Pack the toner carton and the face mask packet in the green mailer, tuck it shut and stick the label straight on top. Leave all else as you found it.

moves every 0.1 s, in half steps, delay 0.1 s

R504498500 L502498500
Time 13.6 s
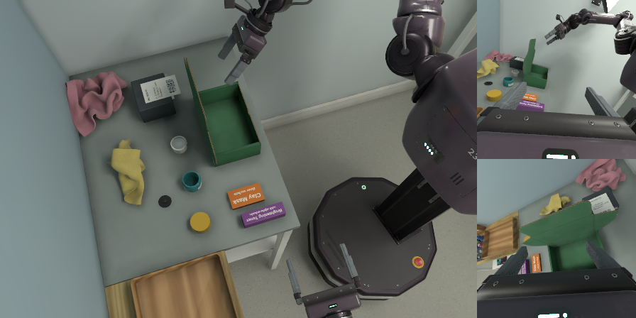C566 R488714408443573463484534593110e599645457 L538724292478507597595480523110e634706223

hold
R504500500
R504504498498500500500e494512506 L504500500
R506508496496498498500e493522513
R508512493494496498500e491528515
R507516491492496497500e491534519
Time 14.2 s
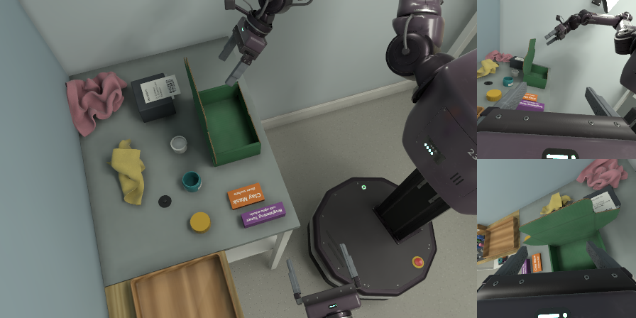C566 R489715407444573461483536592110e599649459 L538724292478507597595480523110e635706223

R509518485492494497500e487542519
R511522479492492497500e483548519
R512524471492490495500e479550520
R513526463490488495500e475556518
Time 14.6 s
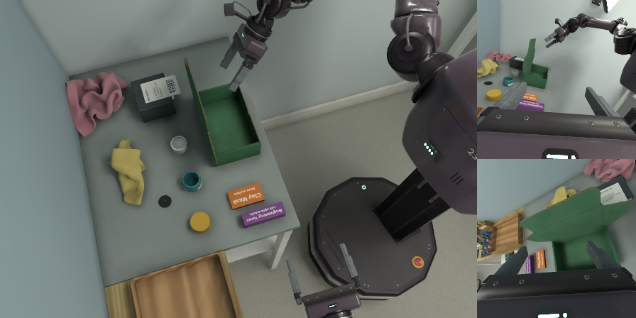C566 R490720403448572453480543588110e596659464 L538724292478507597595480523110e635706223

R515526453490484495500e469560516
R516524443492480495500e463560515
R519522434492478497500e459562509
R521518428494474496500e452556505
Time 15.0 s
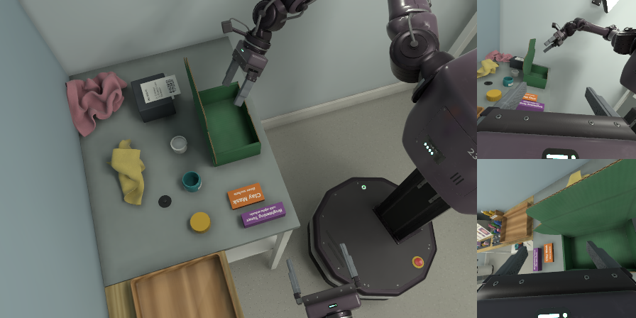C566 R493726392458570442471550581110e590672467 L538724292478507597595480523110e635706223

R523514424496470496500e442550498
R524510422498468498500e437548495
R528504422500466502500e437542489
R531500424504464504500e432530481
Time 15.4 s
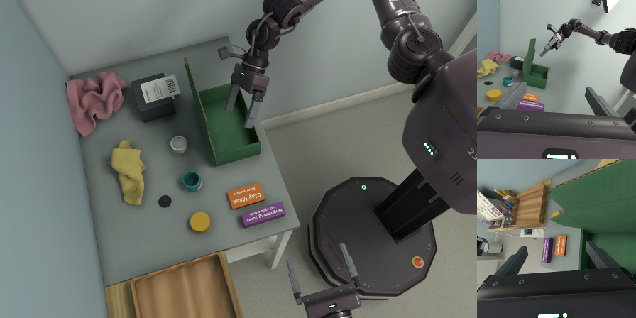C566 R497729375474568432454553571110e577683465 L538725292478507597595480523110e635706223

R533496429506464504500e432514477
R532496438508464505500e434506473
R530492446511464507500e434498473
R529490456515466509500e440488470
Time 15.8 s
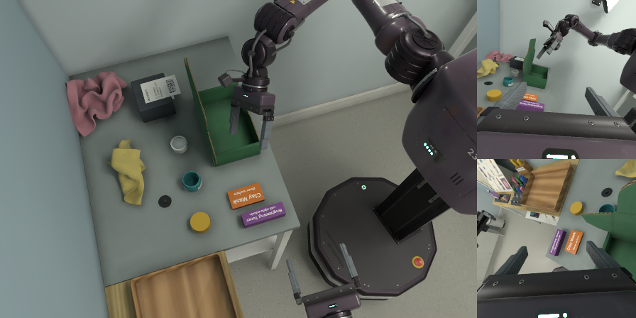C566 R504729359492572431431546556110e564685460 L538725292478507597595480523110e635706223

R527490464517468511500
R524488474517470511500
R517488485517474511500e458470471 Le496500500
R514488493519478511500e466460472
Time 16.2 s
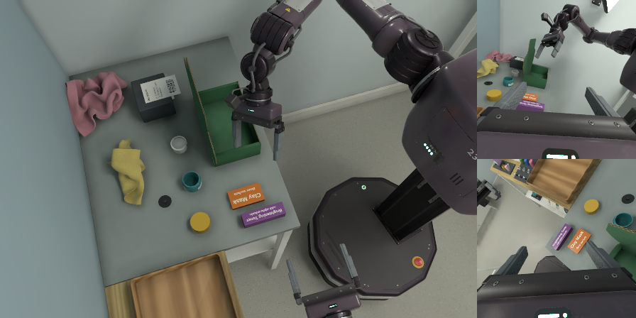C566 R509727354500579439418535546110e554681454 L538725292478507597595480523110e635706223

R510484499521478513500e468454472
R506484504519480513500e474460474
R505488508517484511500e482462479
R503486510515488509500
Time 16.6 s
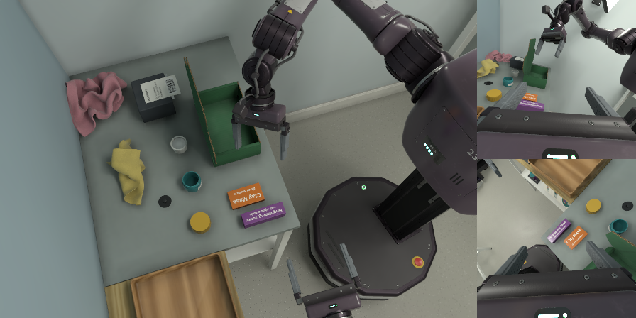C566 R510725354501587451409522536110e549672450 L538725292478507597595480523110e635706223

R503488510513492507500
R503490508510494505500
R501492508508496505500e495476488
R500494506506496504500
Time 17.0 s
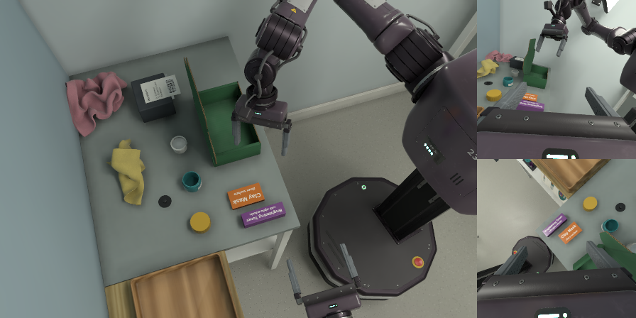C566 R510722356499591459406514532110e548668448 L538725292478507597595480523110e635706223

R502496502502498502500
hold
hold
hold
hold
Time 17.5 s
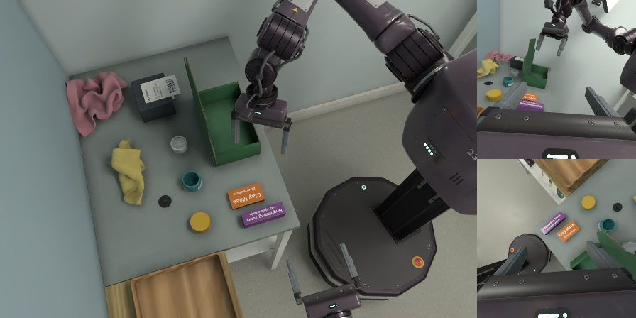C566 R510722356499592461406512532110e548667447 L538725292478507597595480523110e635706223

hold
R506496500
hold
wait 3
L505498508498500494500
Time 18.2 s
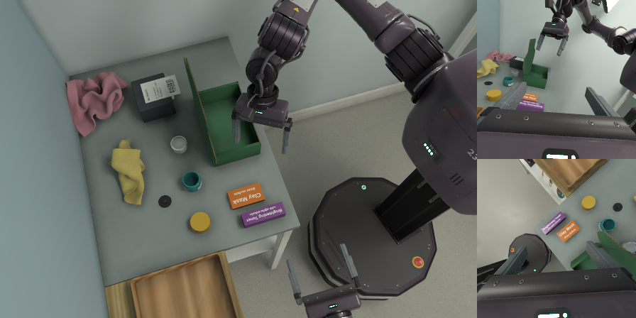C566 R510722356499592461406512532110e548667448 L538725292478507597595480523110e635706223

L507500518495502482500
L510502527490504473500e480478497
L515506535483504463500e478466496
L519510537479500453500e478460496
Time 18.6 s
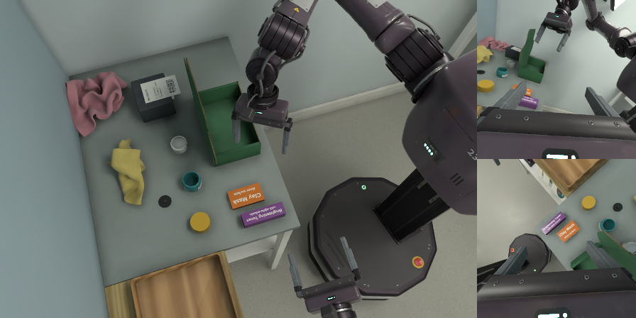C566 R510722356499592461406512532110e548667447 L540725297483518597590463523110e632702223

R502498502 L525516536474496446500e476456496
L530522532468490442500e476448496
L534528524464484442500e478444496
L535530511460480443500e476442502
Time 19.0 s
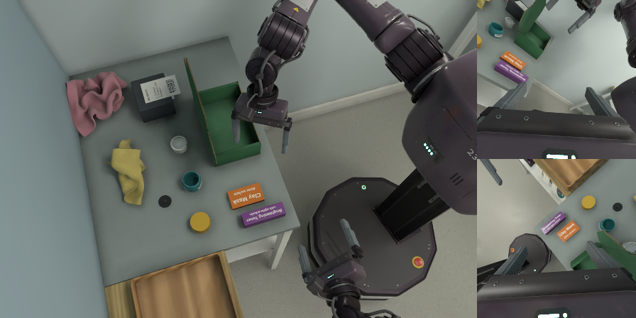C566 R510722356499592461406512532110e548667448 L545730304490546588565436541110e628691222

L536532499458474447500e480444505
L535530487459470455500e486444503
L533528480463468463500e492446505
L528524476466470470500e492452505
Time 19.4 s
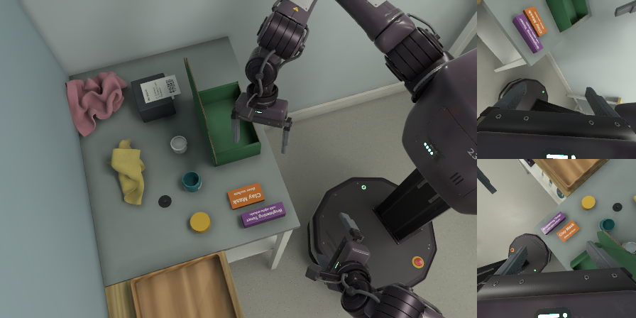C566 R510722356499592461406512532110e548667448 L552738302494573569529436571110e626679222

L522518474470474478500e492460507
L518512477479478484500e496474504
L513506485487486491500e496480506
L508502493494494496500e496492502
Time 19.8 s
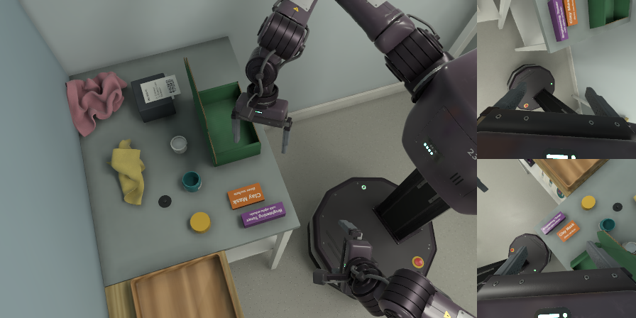C566 R510722356499592461406512532110e548667448 L556741298494584554508446584110e626673223

Le494500502
L502498500
hold
hold
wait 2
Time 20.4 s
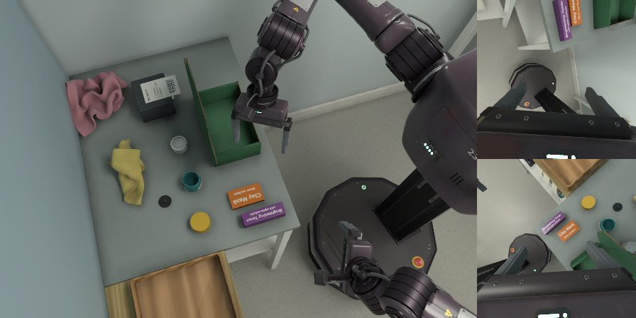C566 R510722356499592461406512532110e548667448 L556741298494584554508447584110e626673223

L504498500
hold
L504498500
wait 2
B500500499
B501498493
B502494481
B503490468
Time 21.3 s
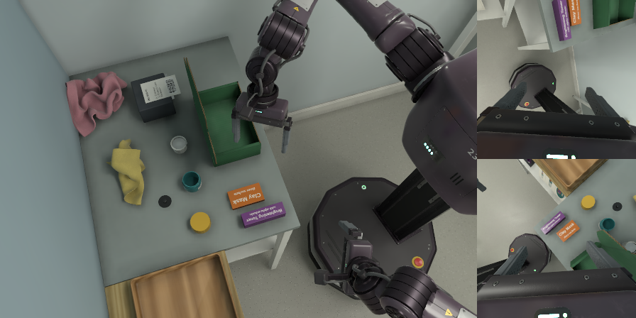C566 R510722358498592461406512533110e550667451 L555740299495584554509447584110e622673224

B504486457
B504483447
B505480439
B505479432
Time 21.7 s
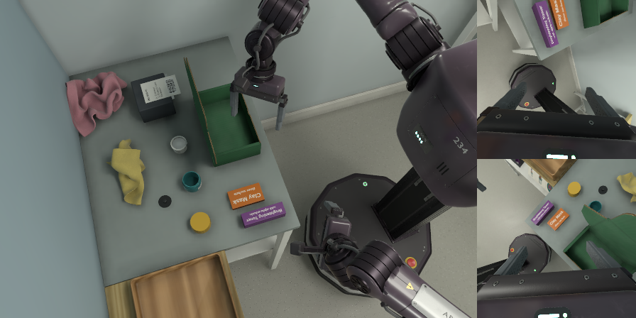C566 R507722382493592461412512546110e562667469 L544741316503584554521447582110e597673234

B506477428
B506476425
B506476425
B505477427
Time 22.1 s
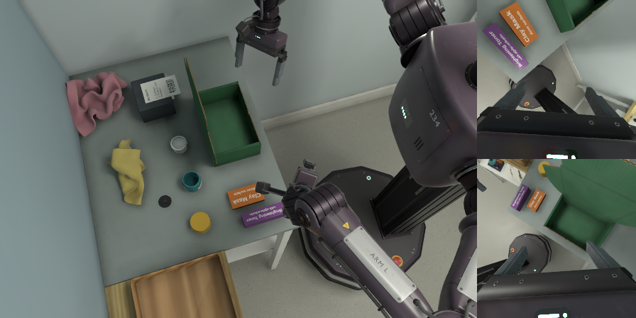C566 R511722418484592464424512564110e584667491 L532741347515584552538447575110e565673254

B505478431
B505480437
B504483445
B503487456
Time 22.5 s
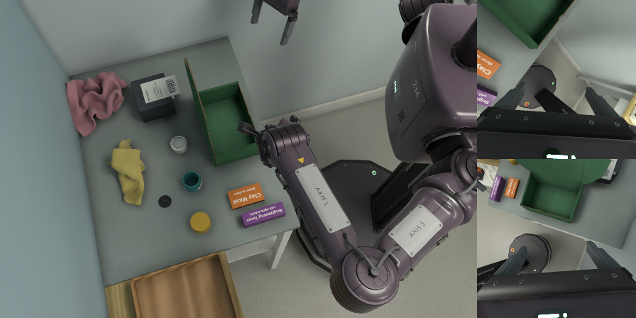C566 R521722451477592468439513578110e606667506 L527740376525584548553447566110e542673277

B503490466
B502493478
hold
hold
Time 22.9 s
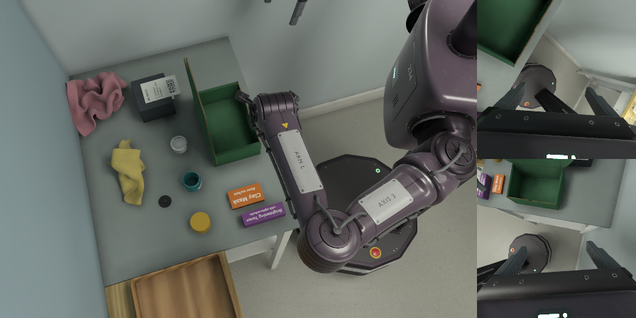C566 R528722464474592470446512584110e615667511 L527741389529584545559447561110e535673287

hold
hold
hold
hold
